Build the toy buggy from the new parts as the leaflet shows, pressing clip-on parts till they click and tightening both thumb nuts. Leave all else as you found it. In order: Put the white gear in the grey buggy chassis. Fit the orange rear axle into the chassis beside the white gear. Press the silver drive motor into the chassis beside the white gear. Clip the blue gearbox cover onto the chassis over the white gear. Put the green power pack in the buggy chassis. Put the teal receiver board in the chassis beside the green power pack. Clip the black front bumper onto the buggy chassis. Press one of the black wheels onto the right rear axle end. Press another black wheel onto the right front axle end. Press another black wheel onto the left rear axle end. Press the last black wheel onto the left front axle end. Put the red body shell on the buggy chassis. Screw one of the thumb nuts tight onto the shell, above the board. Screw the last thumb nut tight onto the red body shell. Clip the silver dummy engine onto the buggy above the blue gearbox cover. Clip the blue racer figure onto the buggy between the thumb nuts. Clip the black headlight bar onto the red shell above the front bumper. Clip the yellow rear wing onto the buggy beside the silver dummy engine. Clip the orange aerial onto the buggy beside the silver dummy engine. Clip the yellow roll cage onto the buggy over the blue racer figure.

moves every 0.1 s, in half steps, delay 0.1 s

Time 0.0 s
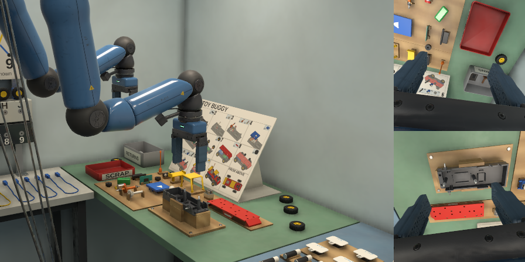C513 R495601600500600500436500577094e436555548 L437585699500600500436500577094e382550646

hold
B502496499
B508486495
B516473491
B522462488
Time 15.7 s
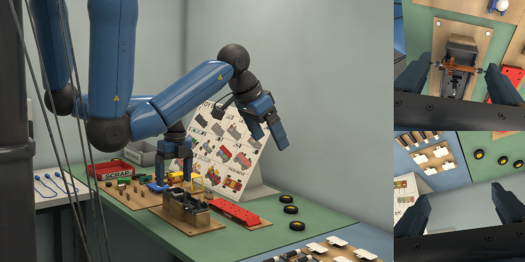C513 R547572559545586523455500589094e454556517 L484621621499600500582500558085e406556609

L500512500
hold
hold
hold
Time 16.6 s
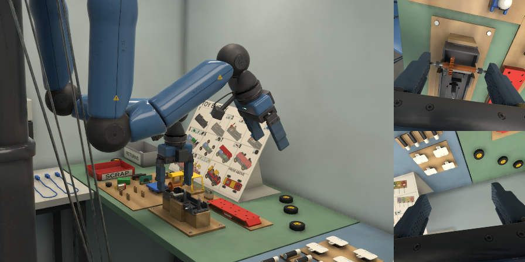C513 R546572559545586523455500589094e454556517 L485624621500600500582500558085e406556609

L500510500
L498512499
L500510500
L500510500
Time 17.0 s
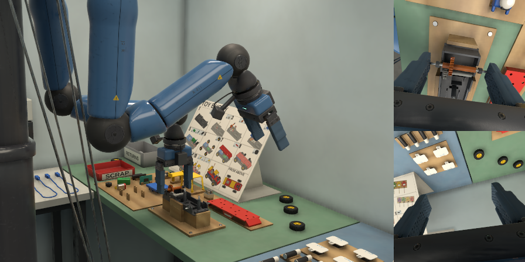C513 R546572559545586523455500589094e454556517 L485627621501600500582499557085e406556609

L500510500
L500510500
L500510500
hold
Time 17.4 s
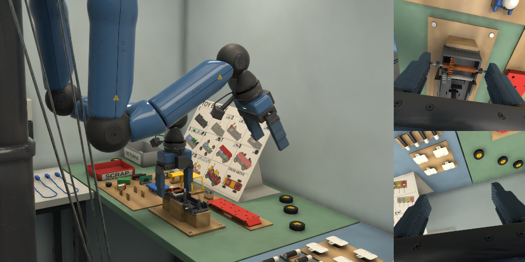C513 R546572559545586523455500589094e454556517 L485629621501600500582499557085e406556609

hold
hold
L498500499502500501510
hold
L500500500
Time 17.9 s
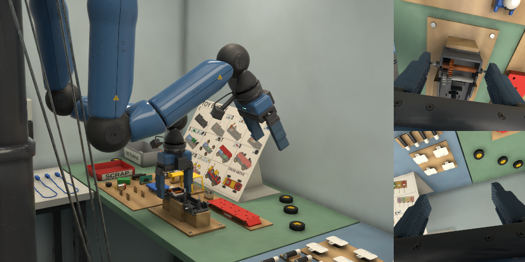C513 R546572559545586523455500589094e454556517 L485630621501600500582499557085e407556609

hold
hold
hold
L500482500
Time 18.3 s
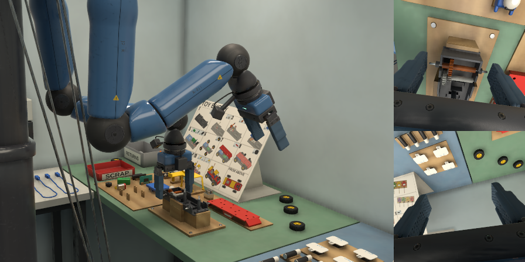C513 R546572559545586523455500589094e454556517 L485630621500600501582499557094e407556609

L499464502
L495456504
L488458509
L465478534
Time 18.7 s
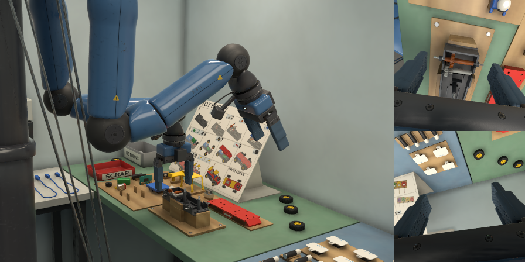C513 R546572559545586523455500589094e454556517 L484622622501600501582499557094e405556609

L440502557499500502460
L426514569499500502460
L421516573500500500460
L421516573
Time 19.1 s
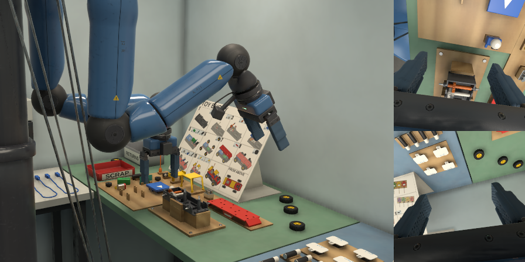C513 R546572559545586523455500589094e454556517 L471622634500600500582500557093e397556607

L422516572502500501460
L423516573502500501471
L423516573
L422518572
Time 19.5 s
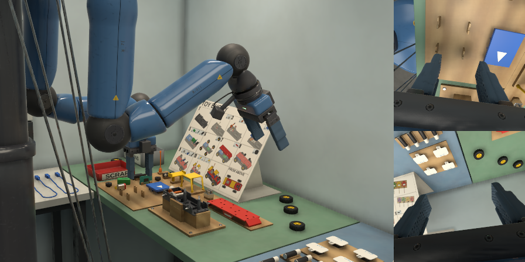C513 R546572559545586523455500589094e454556517 L453626650500600499582500557054e392556602

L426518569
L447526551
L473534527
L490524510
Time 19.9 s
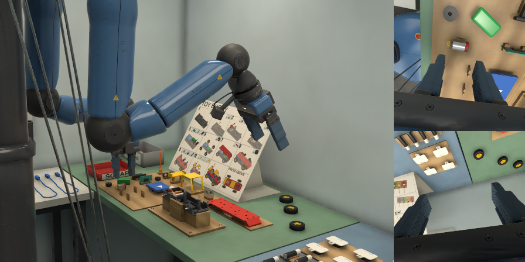C513 R546572559545586523455500589094e454556517 L440631663501600499582500557044e394556600

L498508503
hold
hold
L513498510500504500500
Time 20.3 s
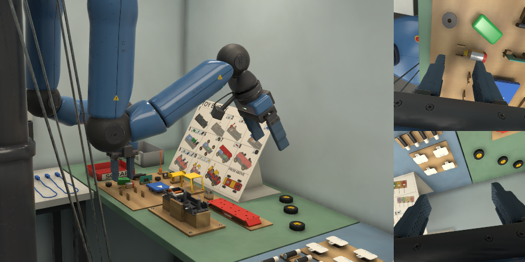C513 R546572559545586523455500589094e454556517 L440633664500600500582500557044e395556600

L526498519500508500500
L530500520500508500500
L524500515500506500500
L513498510
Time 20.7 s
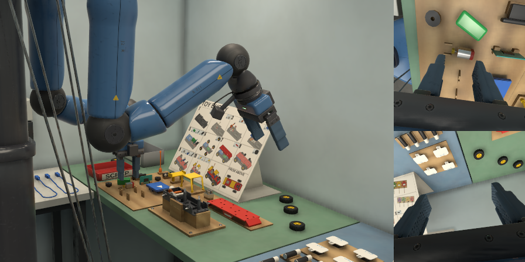C513 R546572559545586522455500589094e454556517 L445633667500600500585500553044e397556604

hold
hold
hold
L500512500
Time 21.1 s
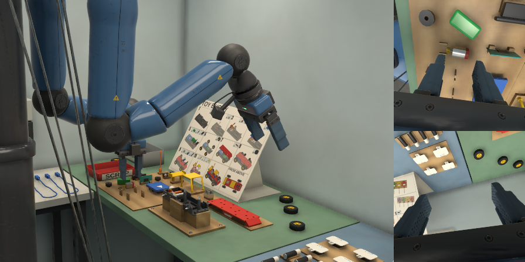C513 R546572559545586523455500589094e454556517 L446633668500600500585500552044e398556606

L500524500
L500526500500502500500
L498520499
L498510499
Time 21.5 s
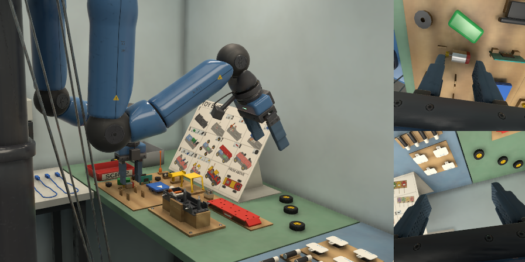C513 R546572559545586522455500589094e454556517 L446638668500600500586500551044e399556607

hold
L501500498
L501500498500500500460
L500500500500500500460
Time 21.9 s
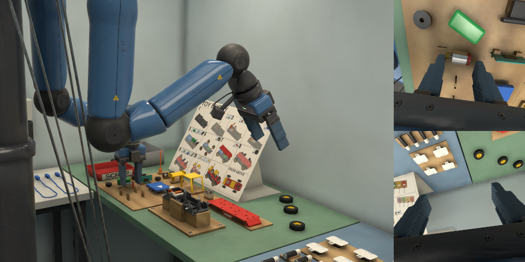C513 R546572559545586523455500589094e454556517 L446638667500600500586500551044e399556607

L499500502500500500460
hold
L500500500500500500472
hold
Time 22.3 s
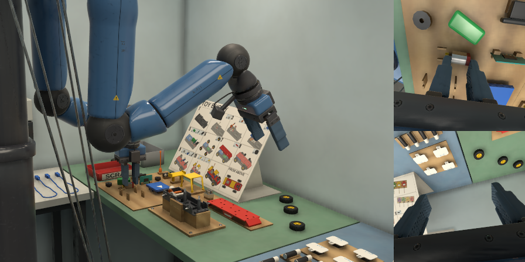C513 R546572559545586523455500589094e454556517 L445638668500600500586500551026e399556607

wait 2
L500482500
L502462497
L512456484500498500500
L525456469
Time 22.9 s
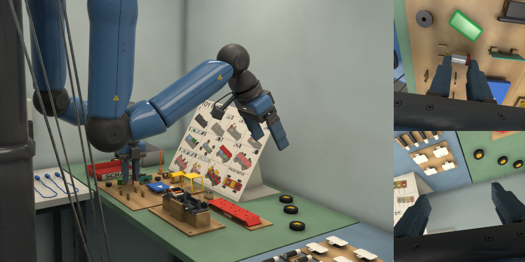C513 R546572559545586522455500589094e454556517 L446634668500600500586500551026e398556606

L544462448
L559470427498498499500
L567474420498496499500
L568474421
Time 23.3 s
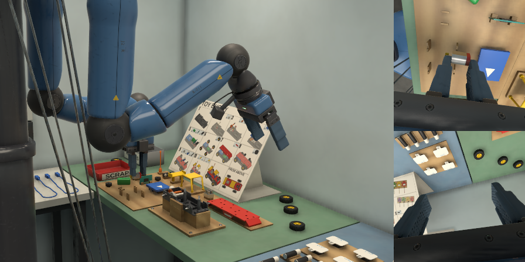C513 R546572559545586522455501589094e454556516 L455626656500600500585500553026e395556604

L567474420498498499500
L568474419498496499500
L568472419
L567472420498498499500
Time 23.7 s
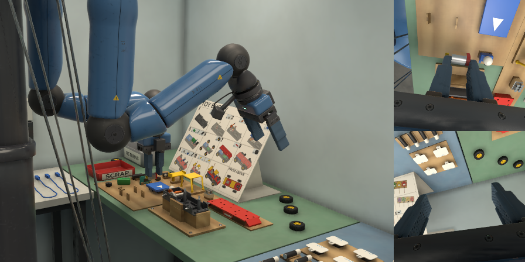C513 R546572559545586522455501589094e454556517 L469620638500600501584500555026e396556607

L568474421498498499500
L567476420497496500500
L563482425
L555494436
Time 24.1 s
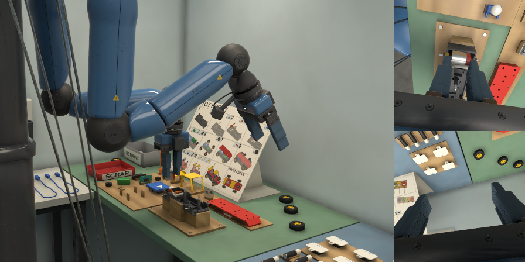C513 R546572559545586522455501589094e454556517 L484614620500600501582500557026e405556609

L533516462
L512534487
L501532498
L499522502
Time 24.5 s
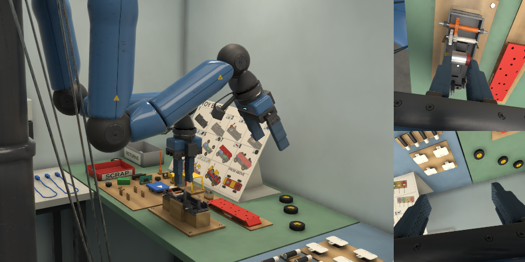C513 R547572559545586523455500589094e454556517 L492617611500600500582500557026e412556609

L499512502
hold
hold
hold
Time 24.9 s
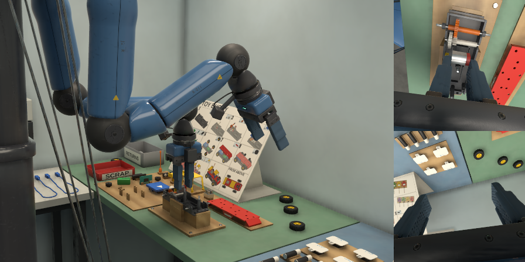C513 R546572559545586522455500589094e454556517 L491621611500600500582500557026e412556609

hold
L500500500
L500504500
L502508501500498500500
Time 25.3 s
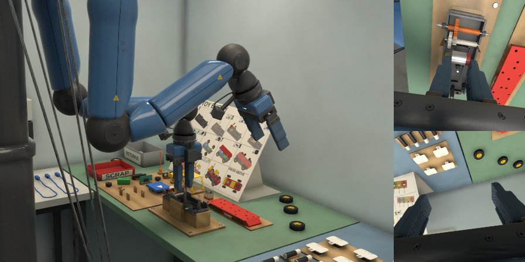C513 R546572559545586523455500589094e454556517 L492621611500600500582500557026e412556609

L502510501
L500512500
L498512499
L500510500
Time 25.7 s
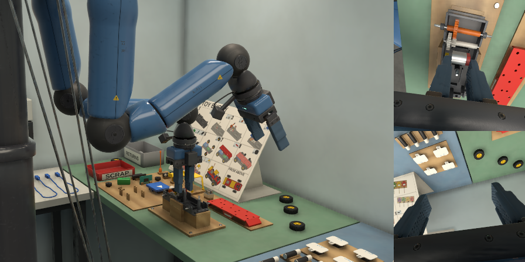C513 R546572559545586523455500589094e454556517 L492623612500600500582500558026e412556609

L500510500
L500510500
L500506500
hold
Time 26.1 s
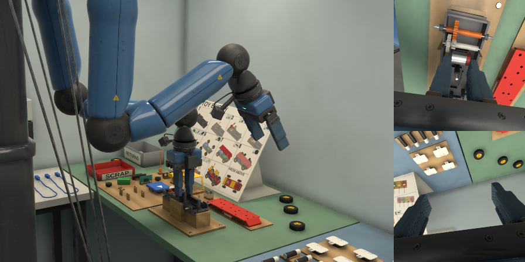C513 R546572559545586523455500589094e454556517 L492626612500600500582500558026e413555609

hold
L500500500500500500510
L500500500500500500504
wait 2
L498496499
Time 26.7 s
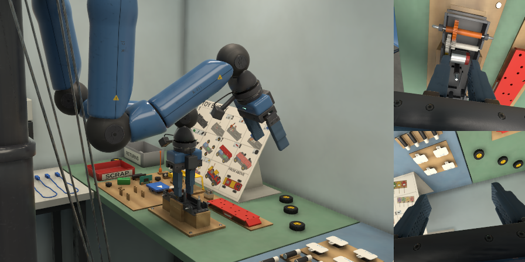C513 R546572559545586523455500589094e454556517 L492626612500600500582500558030e413555609

L498486499
L500482500
L500488500
L499496502500500500479
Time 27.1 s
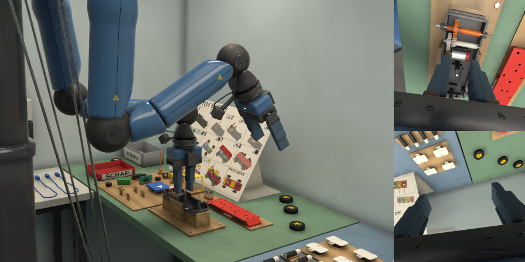C513 R546572559545586523455500589094e454556517 L492623611500600500582500558030e412556609

L495498506
L492500511
L489504512
L491504508
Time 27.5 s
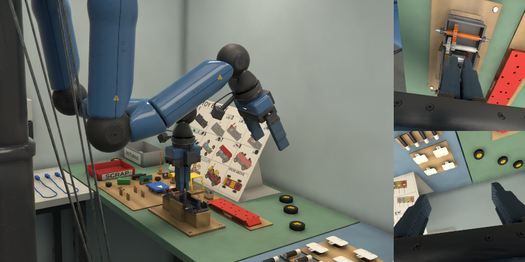C513 R546572559545586523455500589094e454556517 L491623613500600500582500558007e411556609

L496502505
hold
hold
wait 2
L500502500
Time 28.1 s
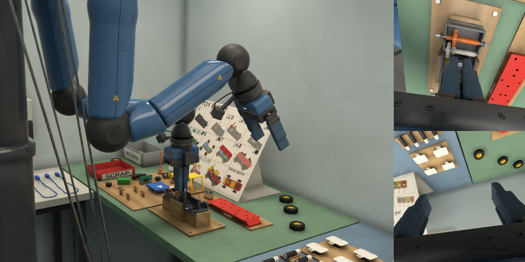C513 R546572559545586523455500589094e454556517 L490624614500600500582500558007e410556609

L500506500
L500508500
L500510500
L500510500
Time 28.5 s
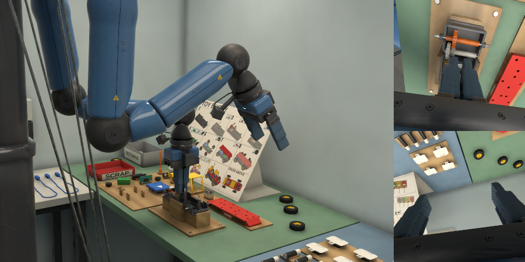C513 R546572559545586523455500589094e454556517 L490625614500600500582500558007e411556609

L500510500
L500514500
L499516502
hold
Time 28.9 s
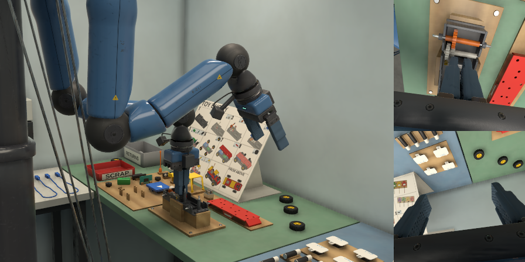C513 R546571558545586523455500589094e454556516 L490626614500600500582500558007e411556609

hold
L500496500
L499478502
L495464514
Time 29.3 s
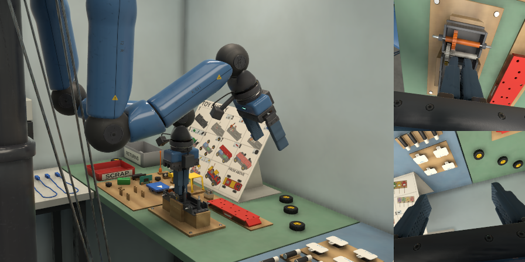C513 R546572559545586523455500589094e454556516 L490626614500600499582500558007e411556609

L486466529
L474488558
L463510587500500500540
L459520599502500501540
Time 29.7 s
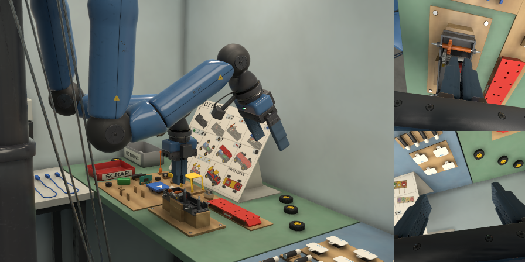C513 R546572559545586523455500589094e454556517 L487620621500600500582500558007e408556609

L459522599502500501540
L459522599500500500540
L459522599503500500540
L460520600503500500535
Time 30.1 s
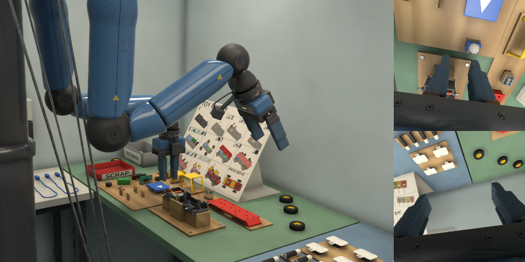C513 R546572559545586523455500589094e454556517 L478625643500600499582501558037e406556611

L461522593
L473530567
L485536536
L494524515
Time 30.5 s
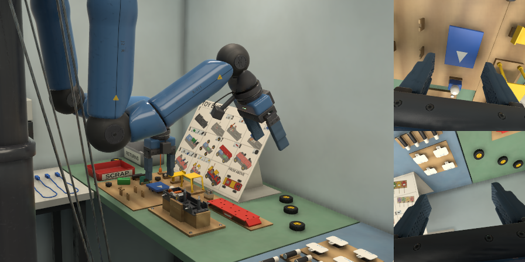C513 R546572559545586523455500589094e454556517 L470630662501600499582500558072e408556614

hold
hold
hold
hold
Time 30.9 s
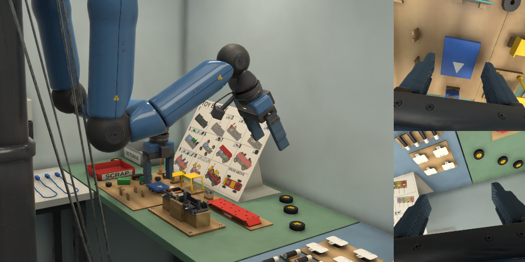C513 R546572559545586523455500589094e454556517 L469633664500600500582500558072e409556615

hold
hold
L503500500
hold
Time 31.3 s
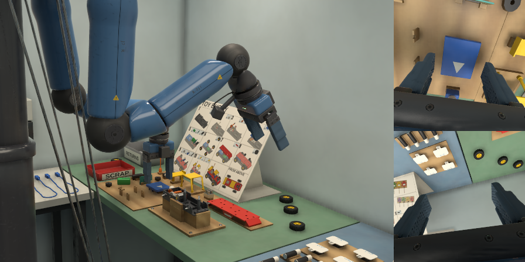C513 R546572559545586522455500589094e454556517 L469633664500600500582500558072e409556615

hold
hold
L497512500
L497524500
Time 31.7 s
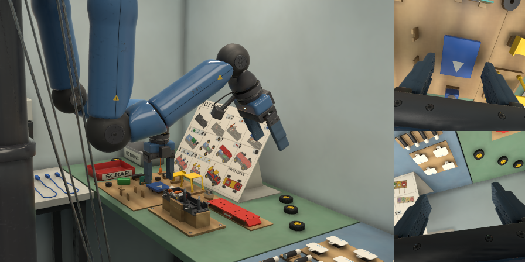C513 R546572559545586523455500589094e454556517 L470634664500600500582500558072e409556615

L497526500
L498522499
L498512499
hold
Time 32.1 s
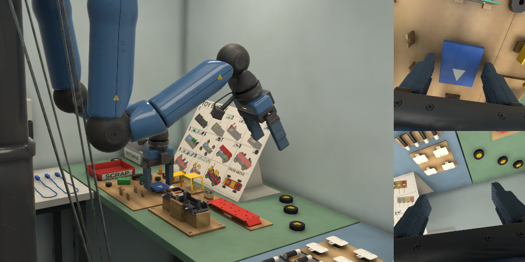C513 R546572559545586522455500589094e454556517 L469639664500600500582500558072e410555616

hold
L500500500500502500460
L500500500500502500460
L500500500500500500460
hold
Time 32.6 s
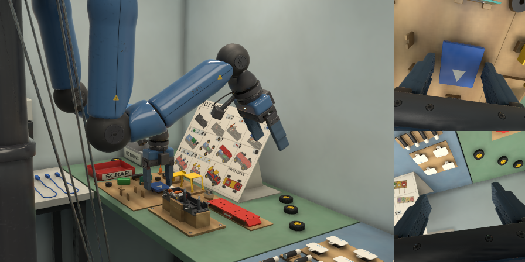C513 R546572559545586523455500589094e454556517 L469639664500600500582500557072e410555616

L500498500500500500460
L500498500500500500490
L500500500500500500490
L500500500500500500490
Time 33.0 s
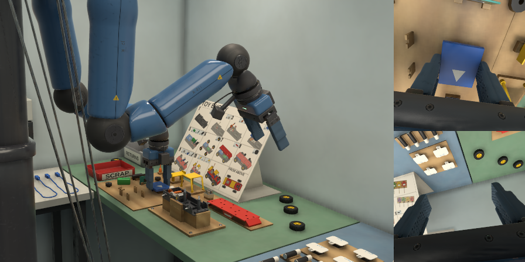C513 R546572559545586523455500589094e454556517 L469639664500600500582500557055e410555616

hold
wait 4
L500482497
L502464494
L509456474
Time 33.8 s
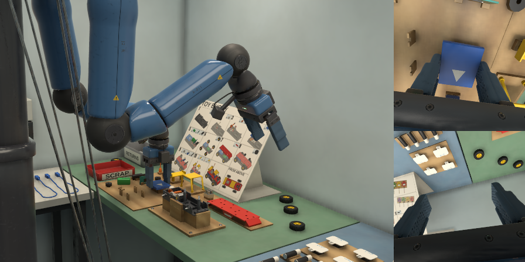C513 R546572559545586522455500589094e454556517 L469636664500600500582500557055e410556616

L519456452
L528458429
L533462415
L534464411
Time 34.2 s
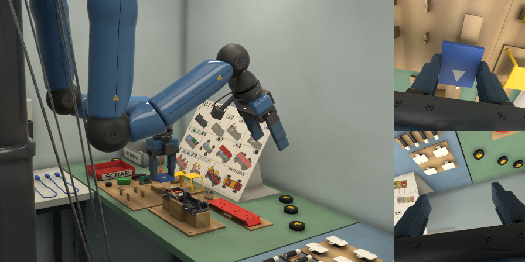C513 R546572559545586522455501589094e454556517 L474627652500600501582499557055e406556612

L535464409
L537462410
L536464412
L534468413
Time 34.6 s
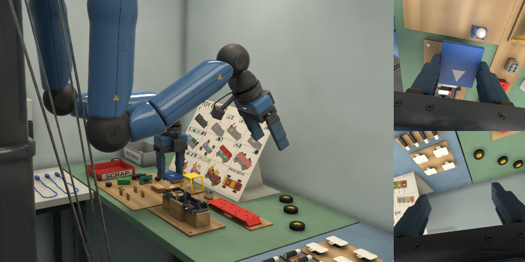C513 R546572559545586522455501589094e454556517 L482618631500600501582499557055e405556610

L530476423
L520502453
L509528482
L502530497
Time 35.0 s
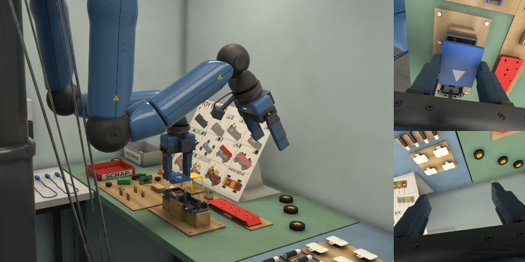C513 R546572559545586523455500589094e454556517 L487617618500600500582500557055e407556609

L500522500
L500512500
hold
hold
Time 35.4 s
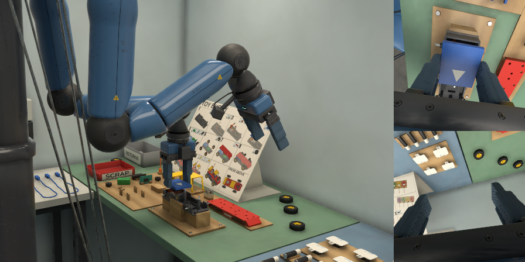C513 R546572559545586522455501589094e454556517 L487621618500600500582500557055e408556609

L500500500
L499504502
L499508502500498500500
L497510500
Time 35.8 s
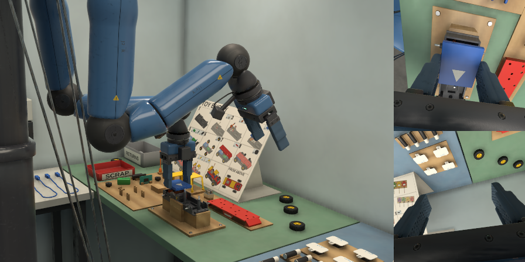C513 R546572559545586523455500589094e454556517 L487621618500600500582500557055e408556609

L498510499
L498510499
L500510500
L500512500
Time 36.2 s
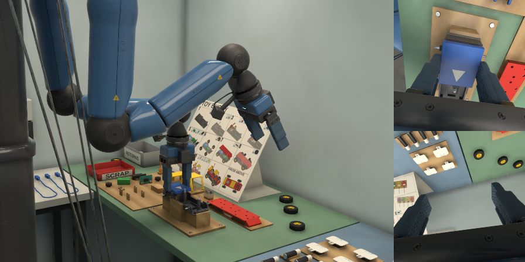C513 R546572559545586523455500589094e454556517 L487624618500600500582500558055e408556609

L500512500
L500510500
L500512500
L500518500
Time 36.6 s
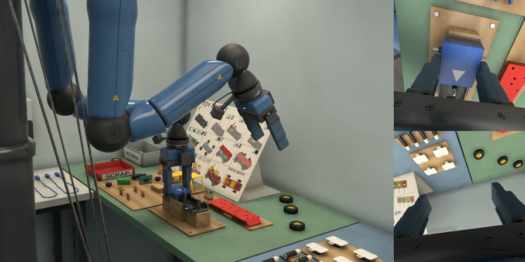C513 R546571559545586523455500589094e454556517 L487625618501600500582499558055e408556609

L500522500
L497526500
L503502502
L502502501
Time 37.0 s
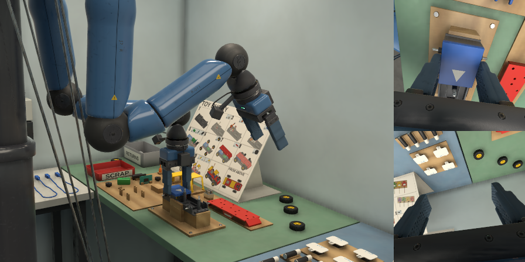C513 R546571558545586523455500589094e454556516 L487626618501600500582499558055e408556609

L503502500
hold
hold
hold
